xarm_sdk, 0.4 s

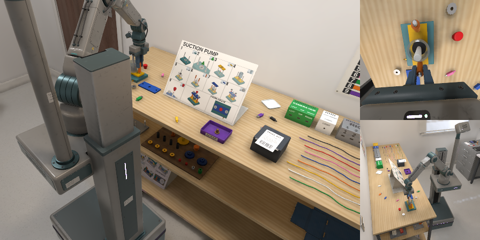R 277 -497 92, 0 1 -100, 10 -99 -1, 16. Base. Camera -739 370 751, 49 -62 -62, -75 -66 7
arm.set_servo_cartesian([277.1, -496.6, 92.2, -179.4, -0.1, 6.0])
arm.set_gripper_position(122)
base.move(0.0, 0.0, 0.0)

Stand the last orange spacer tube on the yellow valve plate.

arm.set_servo_cartesian([276.7, -497.6, 79.8, -179.4, -0.2, 6.0])
arm.set_gripper_position(0)
